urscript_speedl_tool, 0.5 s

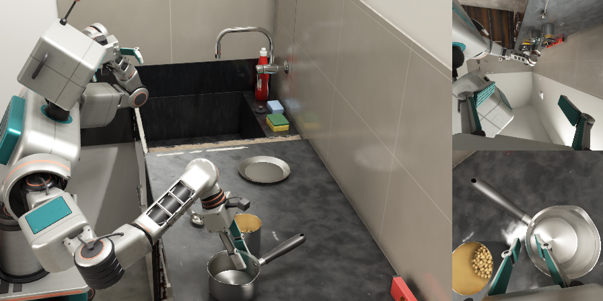R 58 1111 1375, 41 91 -11, -28 0 -96, 37. L -325 790 1892, 42 7 -90, 89 -23 40, 144. Camera 2001, 1 49 87, 100 -1 0

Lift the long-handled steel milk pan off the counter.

speedl(in_tool([0.000, 0.000, -0.001, 0.00, 0.00, 0.00]), a=5) # right
rq_move(255) # right
speedl(in_tool([0.000, 0.000, 0.000, 0.00, 0.00, 0.00]), a=5) # left
rq_move(0) # left
